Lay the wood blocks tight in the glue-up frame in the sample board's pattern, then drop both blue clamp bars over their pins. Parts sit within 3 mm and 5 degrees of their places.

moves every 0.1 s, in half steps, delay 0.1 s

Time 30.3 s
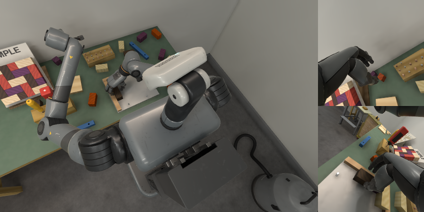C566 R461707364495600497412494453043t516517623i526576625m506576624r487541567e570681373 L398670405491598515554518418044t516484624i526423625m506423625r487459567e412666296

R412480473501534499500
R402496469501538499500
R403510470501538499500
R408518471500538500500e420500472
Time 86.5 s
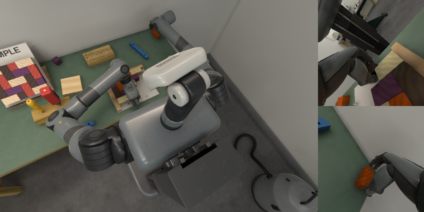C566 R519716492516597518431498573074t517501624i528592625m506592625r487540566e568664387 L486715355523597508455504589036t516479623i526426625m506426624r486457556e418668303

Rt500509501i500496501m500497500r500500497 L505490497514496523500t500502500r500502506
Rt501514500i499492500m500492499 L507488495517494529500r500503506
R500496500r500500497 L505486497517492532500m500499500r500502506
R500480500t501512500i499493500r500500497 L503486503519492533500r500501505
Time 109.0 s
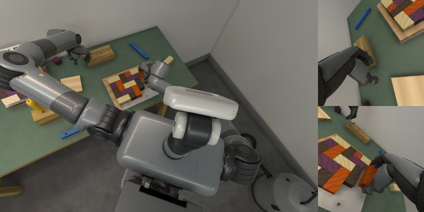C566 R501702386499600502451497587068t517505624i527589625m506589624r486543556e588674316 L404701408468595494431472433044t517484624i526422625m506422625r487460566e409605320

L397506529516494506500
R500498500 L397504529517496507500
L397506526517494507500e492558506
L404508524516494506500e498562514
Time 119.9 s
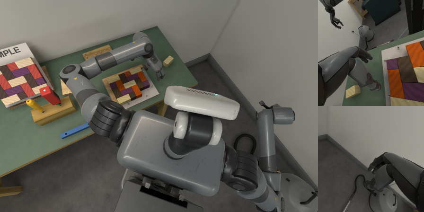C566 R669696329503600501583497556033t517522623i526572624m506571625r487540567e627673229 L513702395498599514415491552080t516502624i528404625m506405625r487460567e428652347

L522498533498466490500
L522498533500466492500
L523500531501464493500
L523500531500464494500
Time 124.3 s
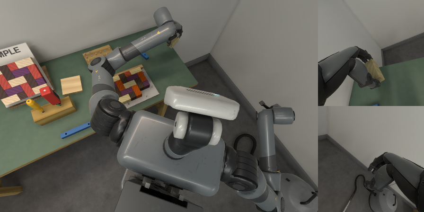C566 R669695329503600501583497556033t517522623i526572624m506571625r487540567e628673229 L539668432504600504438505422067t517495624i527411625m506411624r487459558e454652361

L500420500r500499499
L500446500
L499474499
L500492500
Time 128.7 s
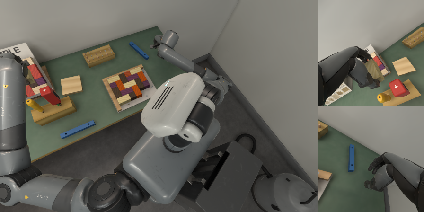C566 R518695431500600503476497597033t517522623i526572624m506571625r487540567e597673359 L376649345497600504552505415067t517495624i527411625m506411624r486457556e411644245

R503500500 L501498501 B498500516
R504500501 L503498503500502500500 B499500508
hold
hold
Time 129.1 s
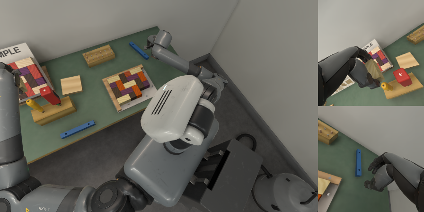C566 R510695430500600503471497596033t517522623i526572624m506571625r487540567e593673361 L373649336497600504556505417067t517495624i527411625m506411624r486457556e413644238

R500502500
hold
hold
R501496499 L503500500
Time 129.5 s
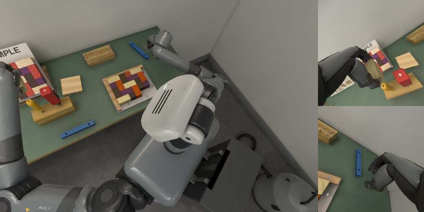C566 R510696430500600503471497596033t517522623i526572624m506571625r487540567e593673361 L373649337497600504556505417067t517495624i527411625m506411624r486457556e413644238

R500486500 L520502504500508500500
R500474500 L543506512500516500500
R500466500 L569510519500524500500
R500466500 L592514523500532500500
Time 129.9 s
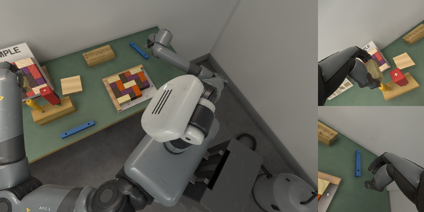C566 R510693430500600503471497596033t517522623i526572624m506571625r487540567e593672362 L378650338497600504551505414067t517495624i527411625m506411624r486457556e413645238

R500480500 L603514525500536500500
R501494501 L602514527500538500500
L602516527499538499500
L604516528499538499500
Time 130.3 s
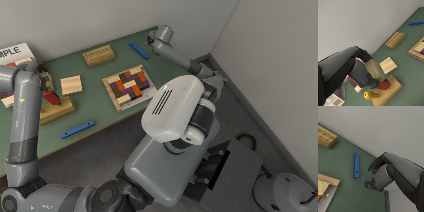C566 R510688430500600503471497596033t517522623i526572624m506571625r487540567e592671364 L399653344498600505526505404067t517495624i527411625m506411624r486457556e414649239

L602516527500536500500
L604516528501536499500
L604514528501538499500
L602514527500538500500
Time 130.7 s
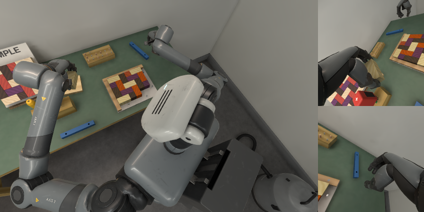C566 R510688430500600503471497596033t517522623i526572624m506571625r487540567e592671364 L422657350499600505498505400067t517495624i527411625m506411624r486457556e416653245

L602516527500536500500
L602516527500536500500
L602520527499538499500
L598528525500538497500
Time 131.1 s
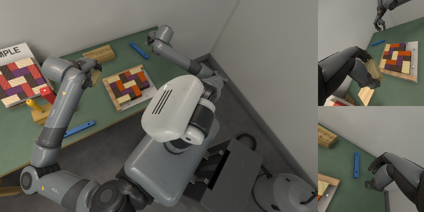C566 R510688430500600503471497596033t517522623i526572624m506571625r487540567e592671364 L445661356500600505470504405067t517495624i527411625m506411624r486457556e419655254

L594542524501536499500
L589552523500536500500
L586558523500538500500
L585560522501538499500
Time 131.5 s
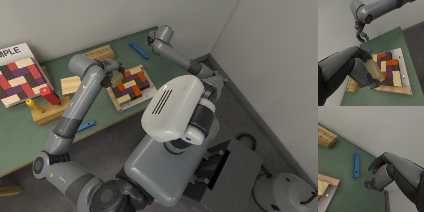C566 R510688430500600503471497596033t517522623i526572624m506571625r487540567e592671364 L466670362502600503444504417067t517495624i527411625m506411624r486457556e424657263

L585558522501536499500
L586560523500536500500
L588560522500536500500
L585558522501536499500
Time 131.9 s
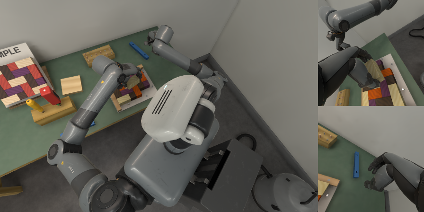C566 R510688430500600503471497596033t517522623i526572624m506571625r487540567e592671364 L486684367503600503423504437067t517495624i527411625m506411624r486457556e432660273

L585558522501536499500
L582556522501536501500
L565542517501528501500e538484542
L545528510501518499500e519478530
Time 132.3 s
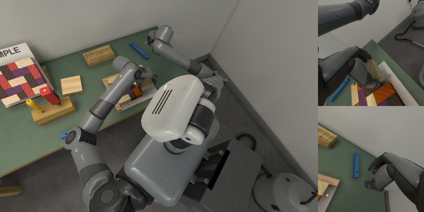C566 R510688430500600503471497596033t517522623i526572624m506571625r487540567e592671364 L505697372503600502408504461067t517495624i527411625m506411624r486457556e444661284

L520514504501508499500e508486515
hold
L499498499500500500500
hold
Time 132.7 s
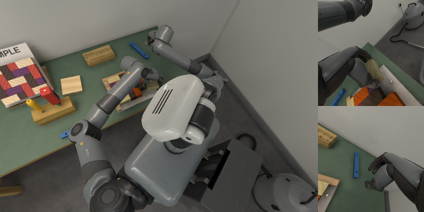C566 R510688430500600503471497596033t517522623i526572624m506571625r487540567e592671364 L511701374504600502405504469067t517495624i527411625m506411624r486457556e447658288

hold
hold
L499500499
hold
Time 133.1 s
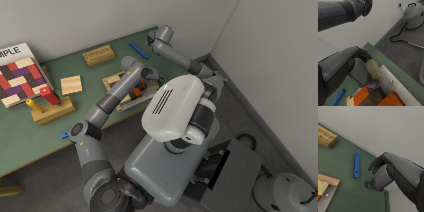C566 R510688430500600503471497596033t517522623i526572624m506571625r487540567e592672364 L511701374503600502405504469067t517495624i527411625m506411624r486457556e447658288

hold
hold
L501514501500502500500e499492504
L501530501500506500500e498482509
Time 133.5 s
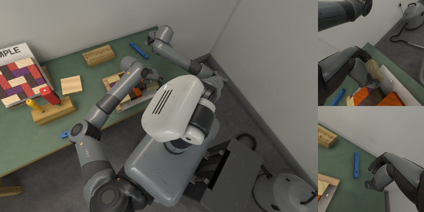C566 R510688430500600503471497596033t517522623i526572624m506571625r487540567e592672364 L511701374504600502405504469067t517495624i527411625m506411624r486457556e446658288

L500544500e496480510
L500552500t501490500i500503500m500506500e498482509
L499546501t500497500i500501500m500502500e500486508
L499530501t500501500i500499500m500499500e502492507
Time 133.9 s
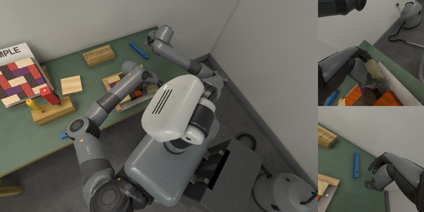C566 R510688430500600503471497596033t517522623i526572624m506571625r487540567e592671364 L511712374503600502404504471068t517495624i527410625m506411624r486457556e446654290

L499514499t500501500i500499500m500499500e500492506
Lt500502500i500498500m500498500e496488504
Lt500502500i500498500m500498500
L500498500499500501500i500498500m500498500
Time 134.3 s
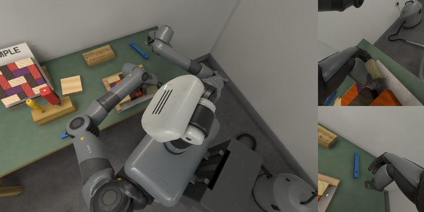C566 R510688430500600503471497596033t517522623i526572624m506571625r487540567e592671364 L511714374503600502404504471072t517498624i528409625m506409624r486457556e446652291

L501492501495498514500m500497500r500501502e505466515
L500484497492496527500t500501500m500498500r500502506e509436529
L488482492490496529500r500502508e506428527
R501500499 L475486486492496525500e498444514
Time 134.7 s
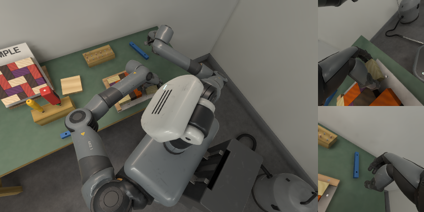C566 R510688430500600503471497596033t517522623i526572624m506571625r487540567e592671364 L510712374490600498405490470076t517499624i528407625m506406624r487459560e447645295

L467492486494492516500e487468499
L467498492498484506500e478486489
L474500499500476500500e480490490
L485500505501472499500
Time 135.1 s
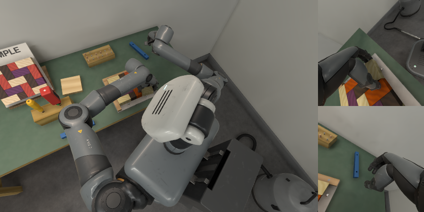C566 R510688430500600503471497596033t517522623i526572624m506571625r487540567e592672363 L503710371482598493410480461077t517500624i528406625m506405624r487460565e444636296

L498500506500480500500
L506498505m500503500
L507498504i500503500
Li500501500m500501500
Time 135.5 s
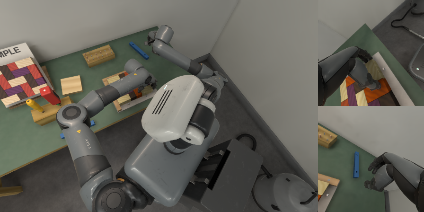C566 R510688430500600503471497596033t517522623i526572624m506571625r487540567e592672364 L503710373483598491415480451076t517500624i528407625m506406624r487460565e443635295

Lr500500501
Li500499500r500500502
R499500501500502500500 L501496499
R492508509500512503500 L503478500
R485518516500524506500 L501462501501498499500t500498500i500503500m500503500
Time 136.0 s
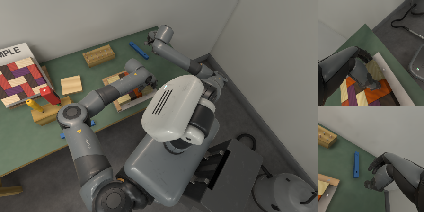C566 R510688430500600503472497596033t517522623i526572624m506571625r487540567e592672364 L503710373483598491415480451076t517500624i528407625m506407624r487460566e444635295

R480526520502532507500 L481464488505490491500t500492500i499509500m500509500
R477528523503536508500 L457474473510480482500t500489500i499512500m500512500
R476526521503536508500 L443486462513474479500t500489500i499512500m500512500
R474526520503536508500 L436496454516472479500t500490500i499512500m500512500
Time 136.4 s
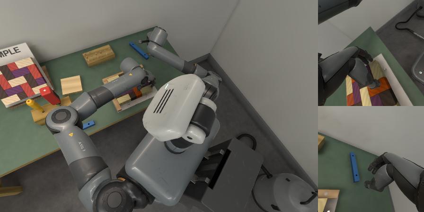C566 R507693435495600505495495600033t517522623i526572624m506571625r487540567e586675366 L500703371490599494418488444061t517493624i527415625m506415624r487460567e435633289

R477528523503534508500 L436500454516470482500t500490500i499506500m500510500e431510406
R479528524506536508500 L435502453513468485500t500491500i500505500m500505500
R477526523506536508500 L433502449512468487500t500501500i500502500m500501500
R474526523505536507500e451510510 L430502446513468488500t500497499i500506499m500503499r500500499
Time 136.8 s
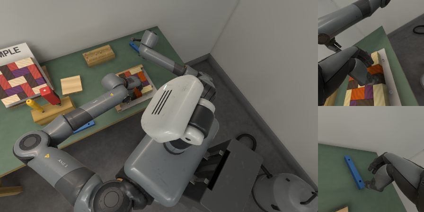C566 R501700440491599510522493597033t517522623i526572624m506571625r487540567e575680367 L485702361504600505433506426038t517481624i526425625m506427624r487460567e419636268

R474524523506536505500 L427502446512466492500t500497500i500502500m500501500r500501500
R475522526507534507500 L426502448511464494500t500495499i500501500m500501500r500500499
R475522526507534507500 L426502448508464494500t500499500r500500501
R475522526507534504500 L425502446505462497500
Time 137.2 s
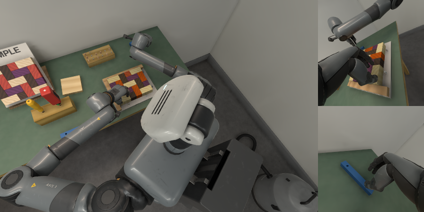C566 R496705446489598517548490587033t517522623i526572624m506571625r487540567e563682369 L470702349508598517455519413033t517478623i526429625m506429624r487460566e413644242

R476518524507532504500 L423502448504462498500
R477516520507528504500 L422502447503462500500
R488508511503516503500 L422500447500462500500
R497502503501506501500 L425500446497462500500
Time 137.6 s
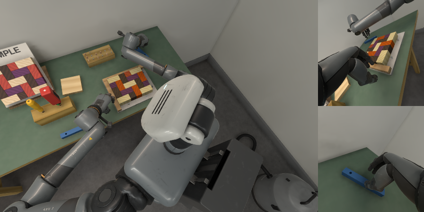C566 R490709452491596525568488572033t517522623i526572624m506571625r487540567e550683371 L452702337504597522482523404033t517478623i526429625m506429624r487460567e416650220

L426500448496462502500
L426502448494462500500
L423504448494462500500
L425508449494464500500e515478459
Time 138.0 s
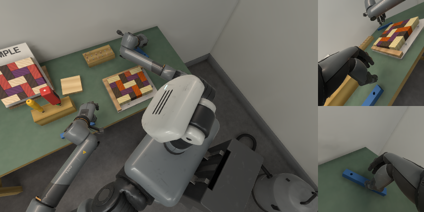C566 R490709452491596526570488570033t517522623i526572624m506571625r487540567e549682371 L435702325498598520511520403033t517478623i526429625m506429624r487460567e420648204

L426516451493464499500
L429522453491464498500
L445524462494470498500
L460522473496478499500
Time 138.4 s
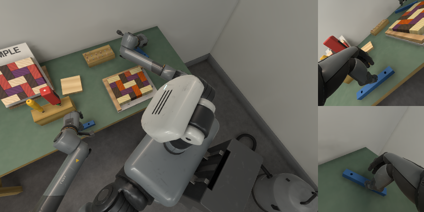C566 R490709452491596526570488570033t517522623i526572624m506571625r487540567e549683371 L419705314495599514537515409033t517478623i526429625m506429624r487460567e424645196

L478512486497488500500
hold
hold
hold
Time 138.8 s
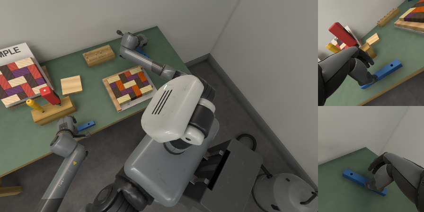C566 R490709452491596526570488570033t517522623i526572624m506571625r487540567e549683371 L413708310494599512547513413033t517478623i526429625m506429624r487460567e425645194

hold
hold
R500512500 L500500500
R500528500
